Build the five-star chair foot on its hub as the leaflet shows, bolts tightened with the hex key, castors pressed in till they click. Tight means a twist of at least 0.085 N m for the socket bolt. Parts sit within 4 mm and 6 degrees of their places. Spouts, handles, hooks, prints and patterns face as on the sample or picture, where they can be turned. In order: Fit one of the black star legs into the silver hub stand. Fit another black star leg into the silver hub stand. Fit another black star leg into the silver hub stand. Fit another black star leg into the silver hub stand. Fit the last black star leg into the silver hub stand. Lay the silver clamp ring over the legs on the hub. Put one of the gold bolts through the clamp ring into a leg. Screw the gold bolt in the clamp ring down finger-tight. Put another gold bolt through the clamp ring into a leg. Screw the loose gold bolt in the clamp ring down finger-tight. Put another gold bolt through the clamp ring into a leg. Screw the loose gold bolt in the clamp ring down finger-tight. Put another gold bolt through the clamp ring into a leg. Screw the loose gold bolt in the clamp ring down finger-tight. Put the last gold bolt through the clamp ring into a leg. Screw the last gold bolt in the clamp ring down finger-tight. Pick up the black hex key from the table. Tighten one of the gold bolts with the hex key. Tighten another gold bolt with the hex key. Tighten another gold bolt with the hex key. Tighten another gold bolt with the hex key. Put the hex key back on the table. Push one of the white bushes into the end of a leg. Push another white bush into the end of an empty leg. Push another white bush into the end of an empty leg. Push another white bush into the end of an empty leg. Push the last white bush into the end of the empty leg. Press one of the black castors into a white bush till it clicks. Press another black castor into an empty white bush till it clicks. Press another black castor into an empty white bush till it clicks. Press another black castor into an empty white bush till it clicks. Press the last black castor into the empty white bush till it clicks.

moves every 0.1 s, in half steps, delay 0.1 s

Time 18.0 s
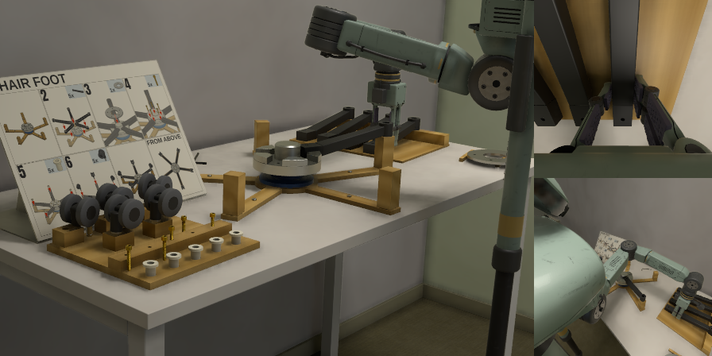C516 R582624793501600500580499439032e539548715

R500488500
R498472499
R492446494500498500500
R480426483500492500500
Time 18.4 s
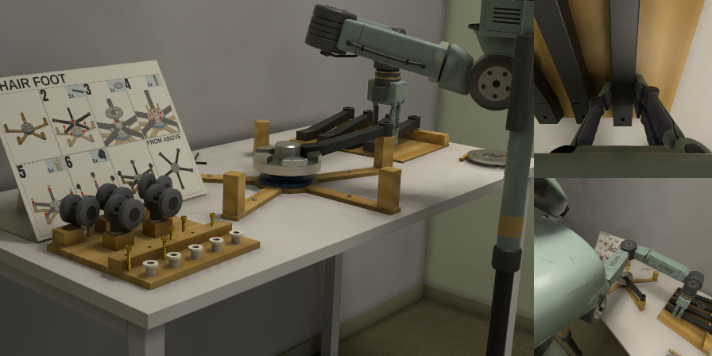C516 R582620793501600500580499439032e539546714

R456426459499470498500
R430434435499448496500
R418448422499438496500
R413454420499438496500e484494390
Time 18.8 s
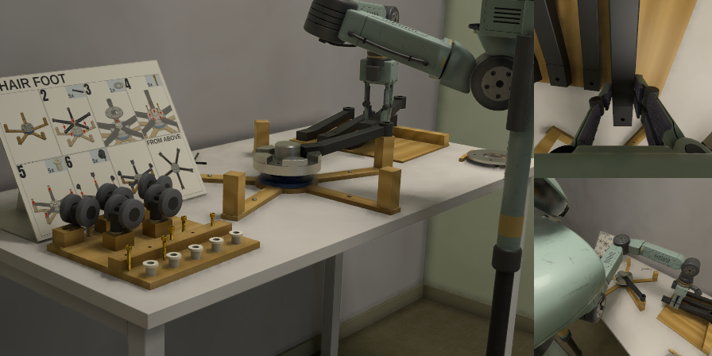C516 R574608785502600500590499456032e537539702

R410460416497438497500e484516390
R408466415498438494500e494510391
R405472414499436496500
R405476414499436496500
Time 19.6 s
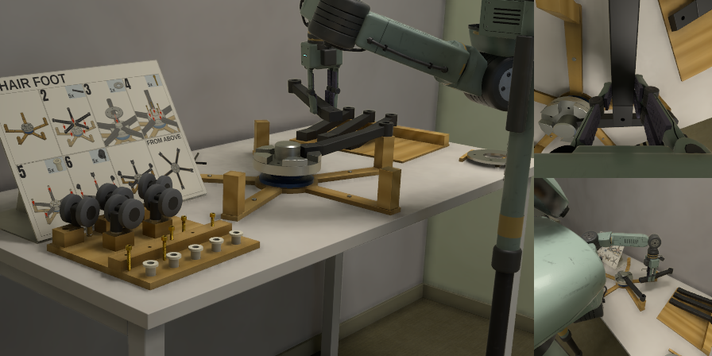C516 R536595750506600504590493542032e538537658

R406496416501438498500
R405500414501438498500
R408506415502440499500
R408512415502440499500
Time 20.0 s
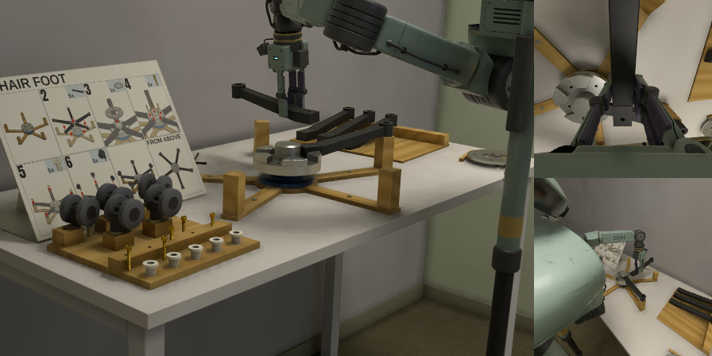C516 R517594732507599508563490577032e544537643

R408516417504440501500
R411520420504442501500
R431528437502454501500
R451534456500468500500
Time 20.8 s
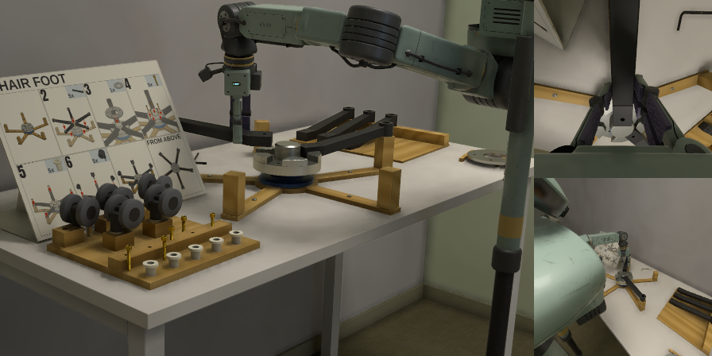C516 R491604709501599514510486599032e549542632

R500498500500500500500
R500498500
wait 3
R502500501
R503504503
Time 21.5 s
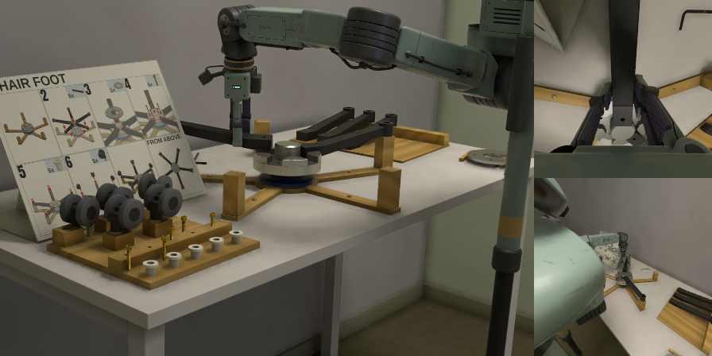C516 R491605709501599514510486599032e549543632

R502508501499500502500
R500508500
R499506498
R499504496
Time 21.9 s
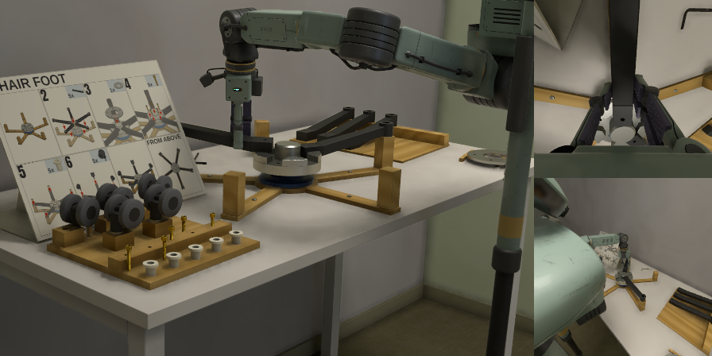C516 R492607709500599513510487599032e549543632

R499502496498500501500
R500502500490500501500
R501504502486500502500
R501508504484500503500
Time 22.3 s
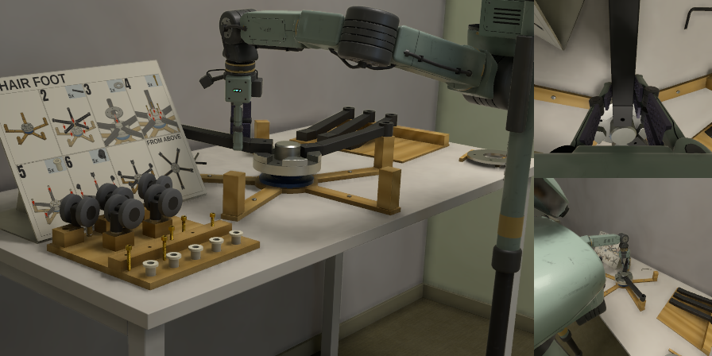C516 R491607709500600509510491599032e549543632

R501510504489500503500
R501510504492500502500
R501508502494500500500
R500506500
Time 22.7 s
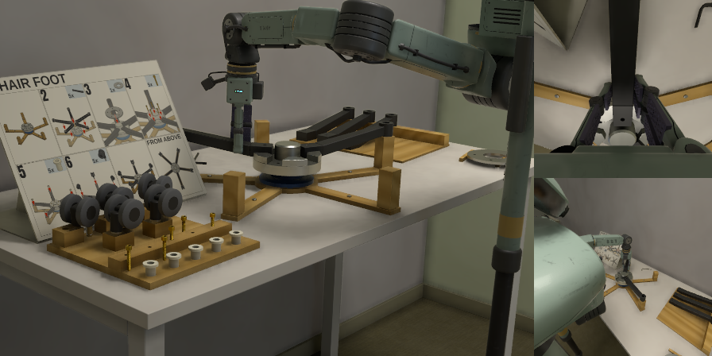C516 R492610709499600501509499600032e547540636

hold
hold
R500500500501500502516
hold
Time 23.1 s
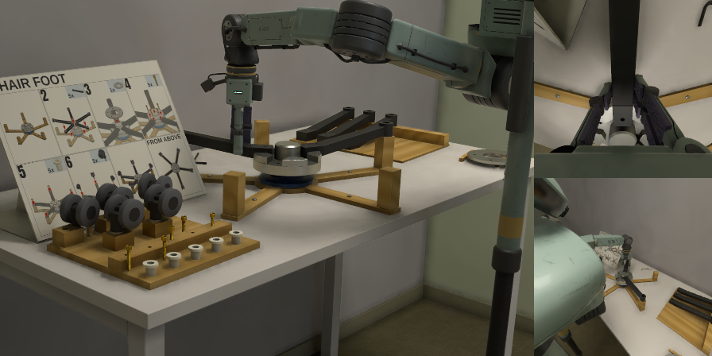C516 R492610709499600500510500600034e546540637

R501500502500500500500
hold
hold
hold
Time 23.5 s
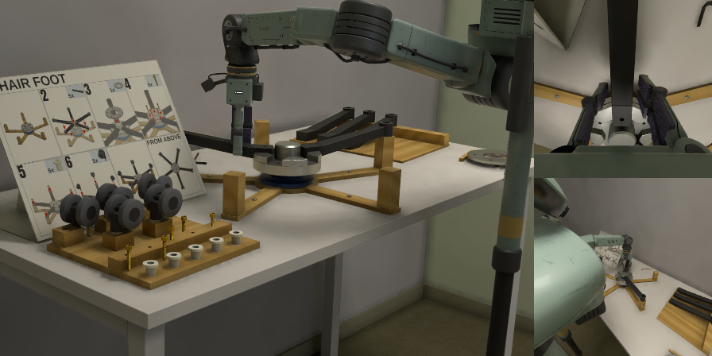C516 R492610710499600500510500600048e546540638

hold
R499498498
R500486500
R500470500500500500497
R504442507500502500500
R513426517500508500500e501488504
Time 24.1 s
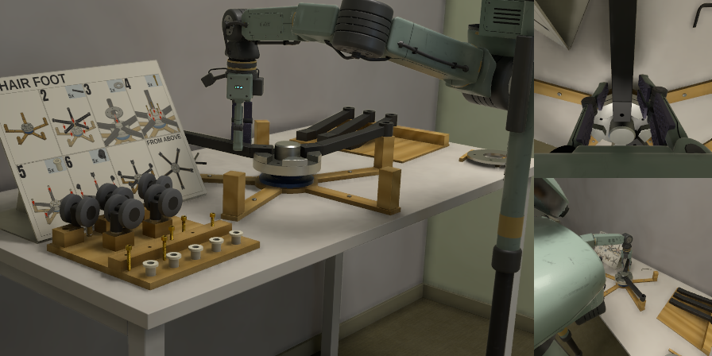C516 R492604710499600500510500599045e547538638

R540446551500530500500e489510512
R566482580499554498500e478520525
R582506601499568498500
R586512606500570500500
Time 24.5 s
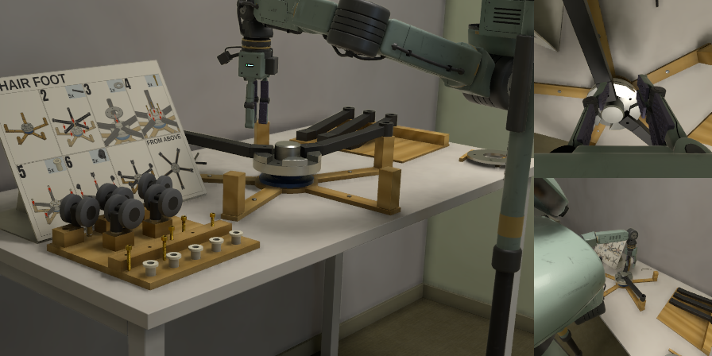C516 R504598724500600500541500591045e543540643

R585512604500568500500
R587512608500570500500
R586514606499568498500
R586514606499568498500
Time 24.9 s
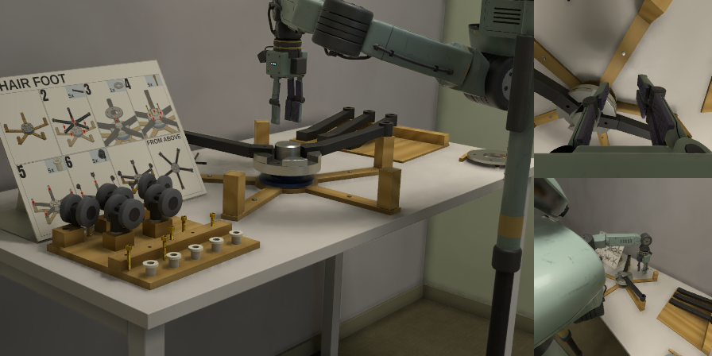C516 R519600743499600500576500565045e539541653

R585514604500568500500
R588514605502568499500
R585514604502566499500
R586512606502568499500
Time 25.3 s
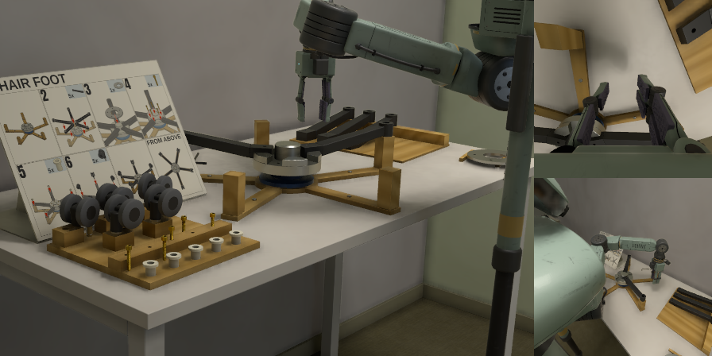C516 R539603767500600500599500517045e533544677

R584512606500568500500
R586512606500568500500
R586514606500568500500e519510618
R582516601502566499500e525510610
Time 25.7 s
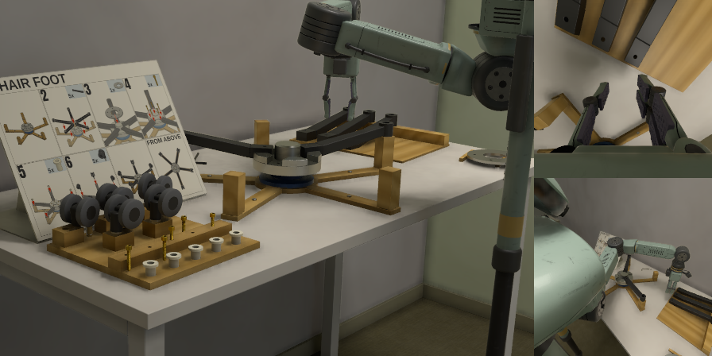C516 R554605786500600499597500474045e534546696

R570522586502558499500e526514594
R554528567502544499500
R530534539502524499500
R511532517502510499500
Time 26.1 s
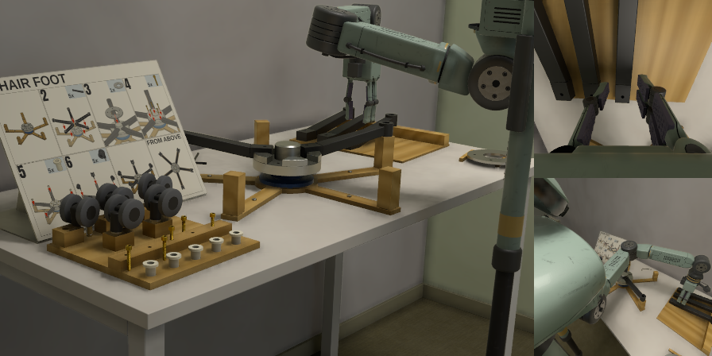C516 R568611803500600499580500440045e540549718

R501520502
hold
hold
hold
hold
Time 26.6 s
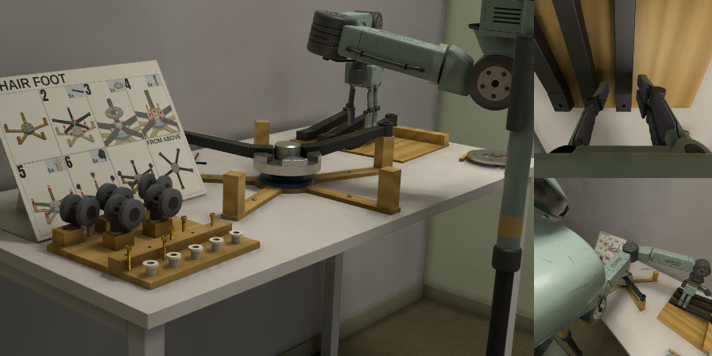C516 R568614804500600500579500439045e540551718

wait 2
R499510498
R501522498
R501536498500498500500
R502540499
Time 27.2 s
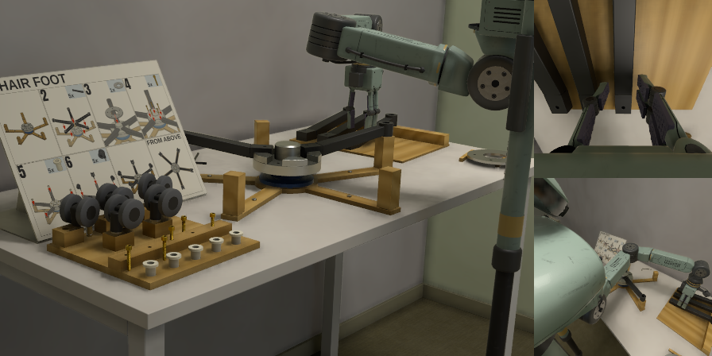C516 R568618803500600500580500439045e539553718

R500538500
R500530500
R500516500
hold
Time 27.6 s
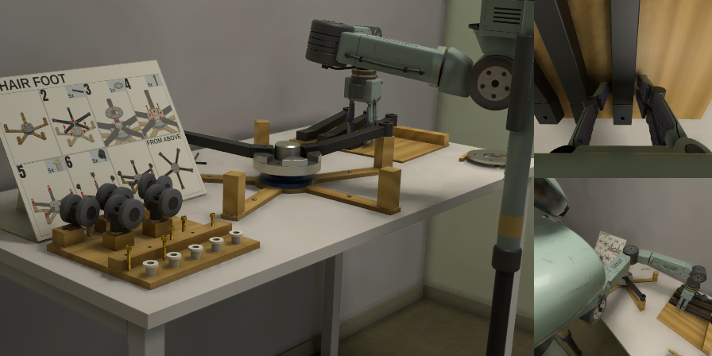C516 R569624803500600500580500440045e539555718

hold
R500500500500500500460
R500500500500500500460
R500500500500500500460
R500500500500500500462
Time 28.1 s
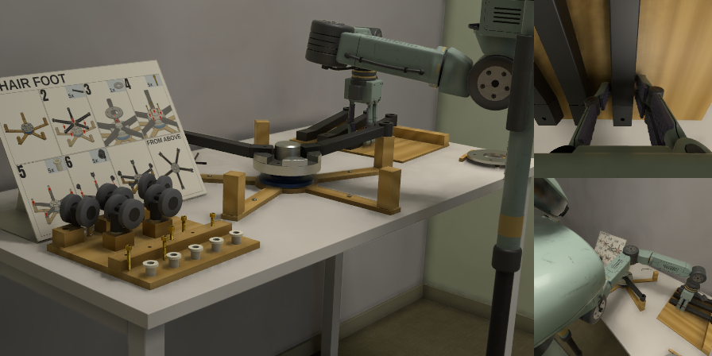C516 R569624803500600500580500440038e539556718

hold
hold
hold
hold
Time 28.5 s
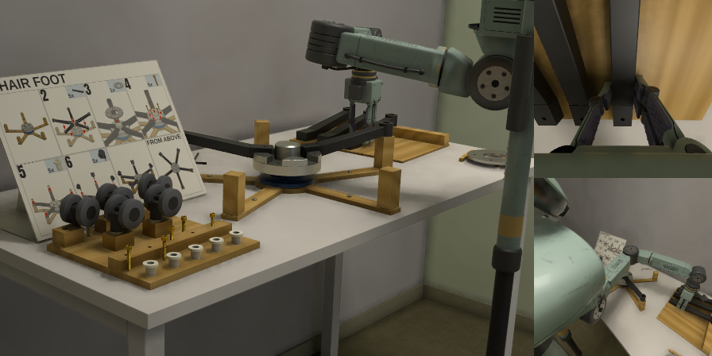C516 R569624803500600500580500440032e539556718

hold
hold
R500488500
R499472498
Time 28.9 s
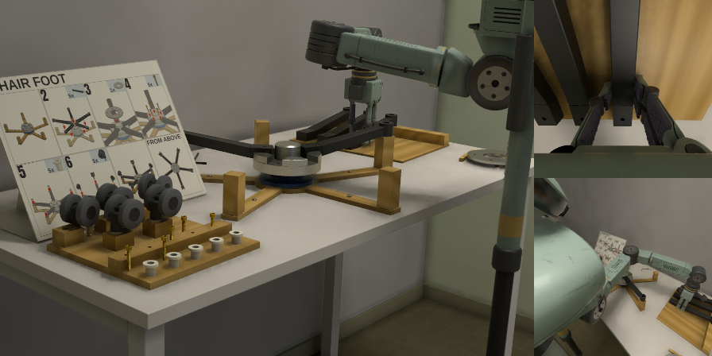C516 R569624803500600500580500440032e539556718

R496446493500502500500
R488428481500506500500
R471426452499522498500
R454436424497538497500
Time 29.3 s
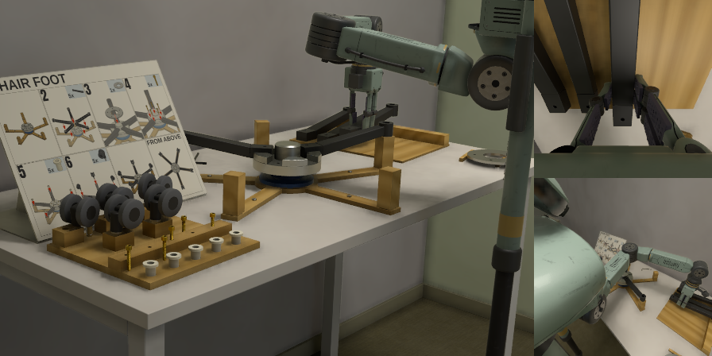C516 R567614802500600500579500438032e539551716

R442446405497546497500
R442454396495550497500
R444460389495550497500
R448466390495548497500
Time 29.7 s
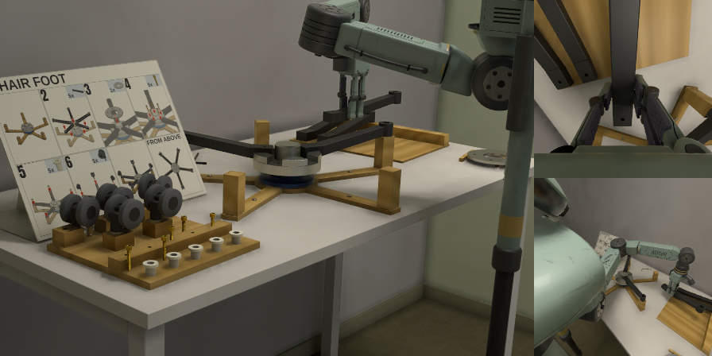C516 R557603784501600498557498418032e534546697

R450470383495550497500
R456474380495550497500
R461480382496548499500e514484387
R464484379494548500500e523480382
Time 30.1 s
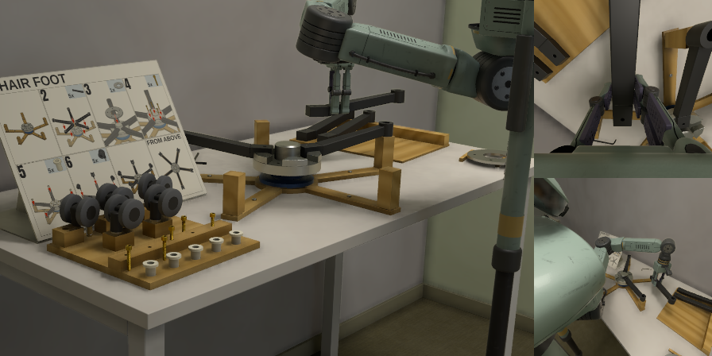C516 R547596761501600495525495403032e533547675

R468488374494550500500e532482384
R473492375494550500500e542482383
R477496375494550500500e547494384
R481500374496548499500e559494384
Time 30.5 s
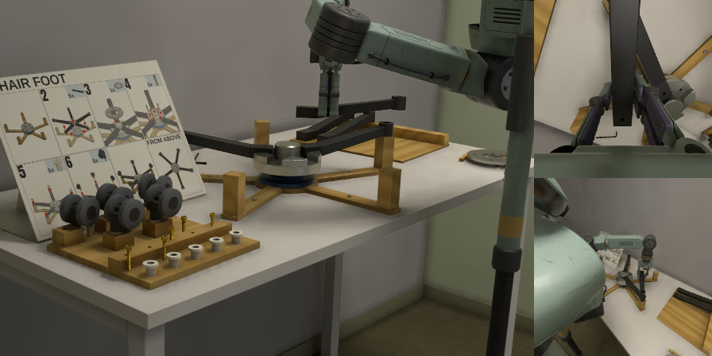C516 R540594733498600492486492401032e541543645

R487508372496548499500e569498383
R493514371494548500500e578506385
R498518375494548502500e589500394
R501520385496544501500e592510403
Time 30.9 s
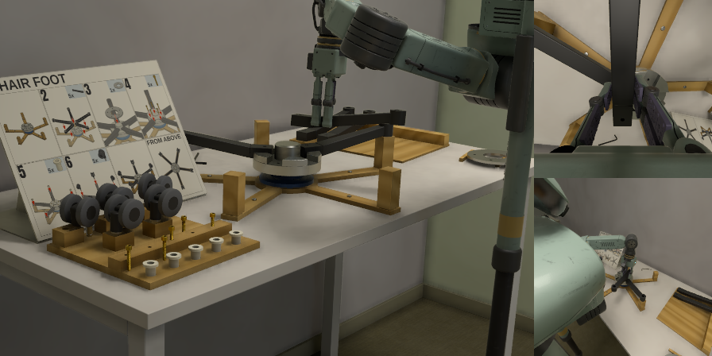C516 R538595710495599491458489410032e553543626

R502526410496536499500e572522426
R501534439496524499500
R499536469498512499500
R500530487
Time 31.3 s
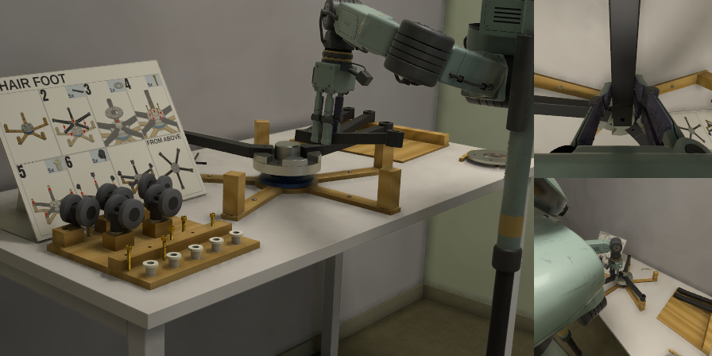C516 R538602690491599490435487425032e569549609

R501516498
R501504502498500501500
R501500502
R500500500
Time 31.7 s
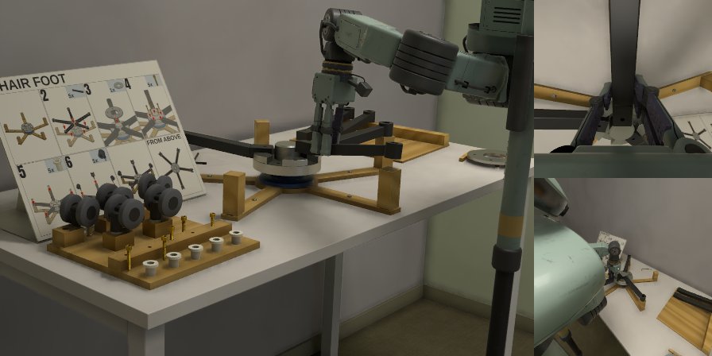C516 R538605689491599490435487426032e569550609

hold
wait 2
R500500500
R498506501
R498510501
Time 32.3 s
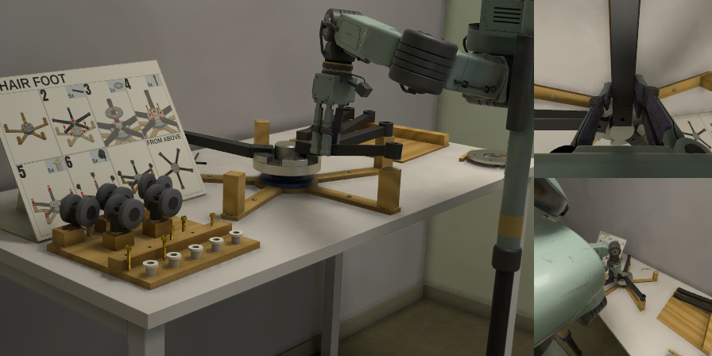C516 R538605689491599490435487425032e569550609

R500510500
R502506501
hold
R501502502503500497500
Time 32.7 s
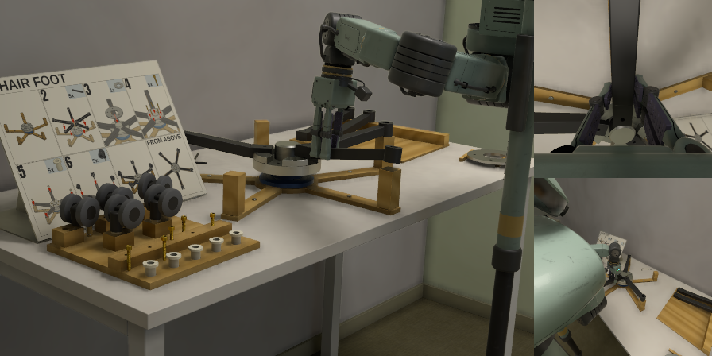C516 R538607689491599490435487426032e569551609

R500504500508500493500
R499506498512500490500
R497508497510500491500
R497508497508500491500
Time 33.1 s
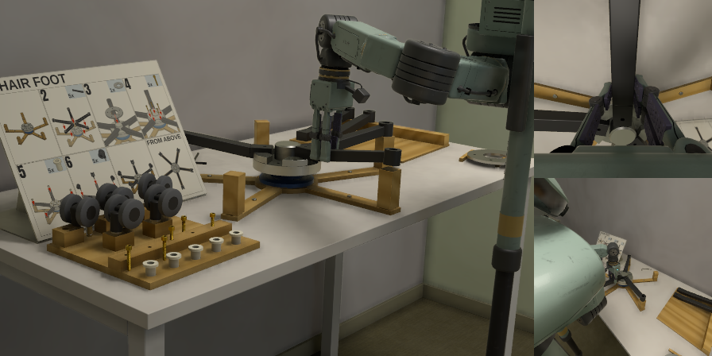C516 R538608689496600496434494425032e570554607

R498510499505500494500
R499508498503500497500
R499506498501500498500
R500502500
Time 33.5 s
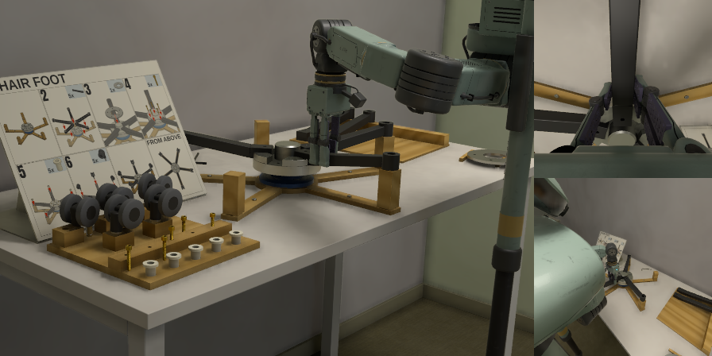C516 R537610689500600500434499425032e571557606

hold
R500500500
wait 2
R500502500500500500516
hold
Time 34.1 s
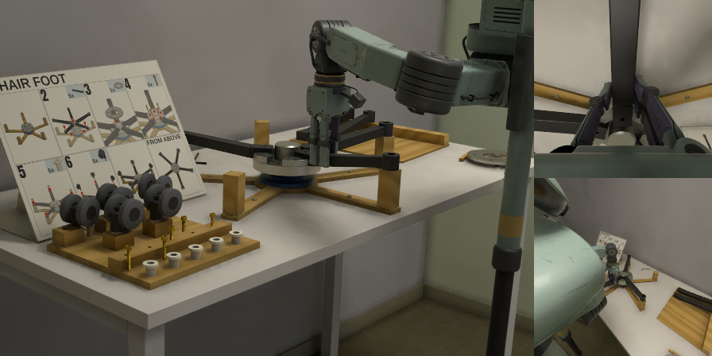C516 R537610689500600500434500425032e571558606

hold
hold
hold
hold
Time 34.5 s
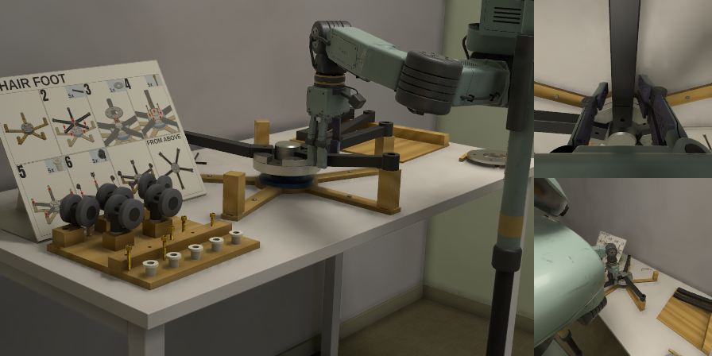C516 R537611689500600500434500425048e571558606

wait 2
R500486500
R500470500
R501444504
R502428514500496500497
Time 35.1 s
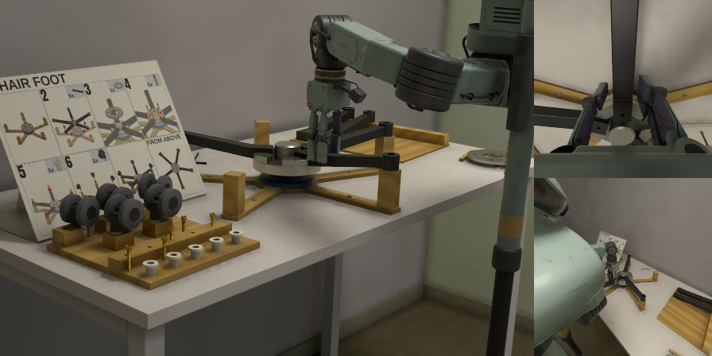C516 R537607689500600500434500425048e571556606

R508438554500482500500
R512462595500464500500
R516482623500454500500e420436589
R517494626500452500500e425436600
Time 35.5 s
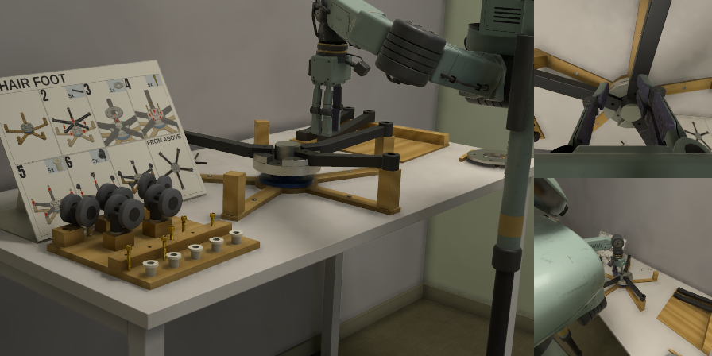C516 R539595705500600499451499413045e560544618

R519498632502450499500
R516500631502450499500e426474616
R516504631502450499500e428496622
R518508628502452499500e439500625
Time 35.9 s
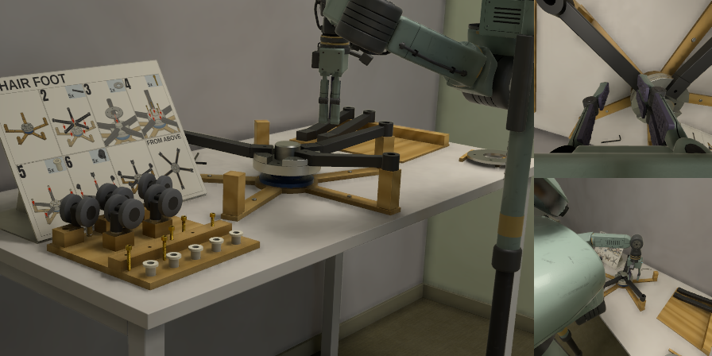C516 R543595729500600499479499402045e549536636

R519510632502452501500e445512629
R518512630501452502500e456510632
R518514630501450502500
R516516631502450501500
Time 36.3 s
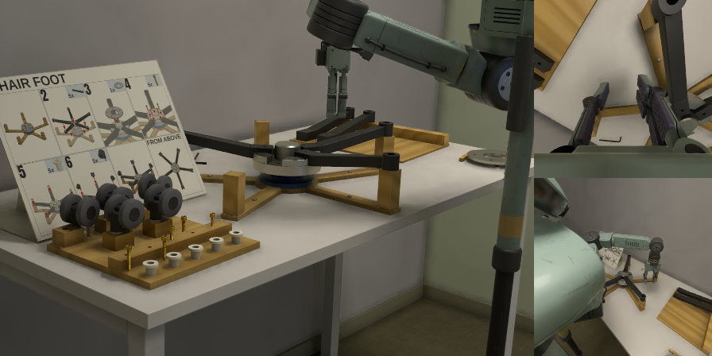C516 R547597758500600499518499402045e536537669

R516516629502452501500
R516520629502452499500
R518524628502452499500
R518526630502450501500
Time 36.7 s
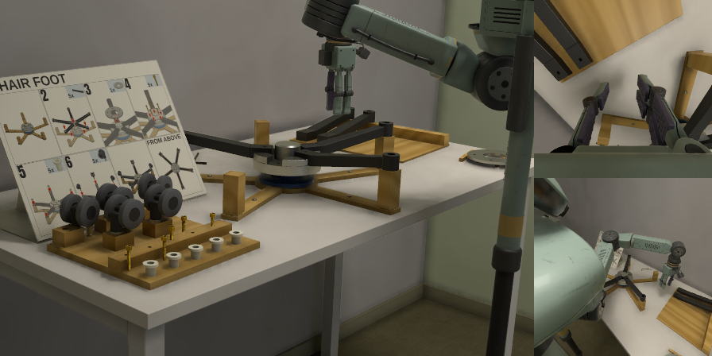C516 R550600781501600499546499411045e536536689

R517528626502452501500
R515530621502454501500
R511538599501460502500
R508542575501470502500
